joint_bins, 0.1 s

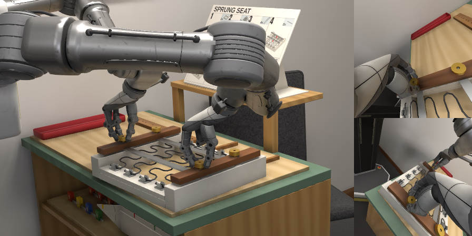R joints 69 63 -89 93 -52 55 93, 528 -187 109, 0 -1 -100, -33 94 -1, 19, tips 16 33 134, 26 68 135, 7 69 135, -11 46 60. L joints 94 35 -105 116 101 -92 -156, 502 134 109, 0 0 -100, 34 -94 0, 19, tips 16 -33 134, 26 -68 135, 7 -69 135, -11 -46 60. Torso joints 750. Base. Camera -288 -1266 592, 55 79 -26, 81 -58 -5

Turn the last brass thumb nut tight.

128 128 128 128 128 127 128 15 128 123 129 127 130 128 127 131 128 128 128 128 128 128 128 128 128 128 128 14 128 133 129 127 126 128 128 127 128 128 128 128 128 128 128 128
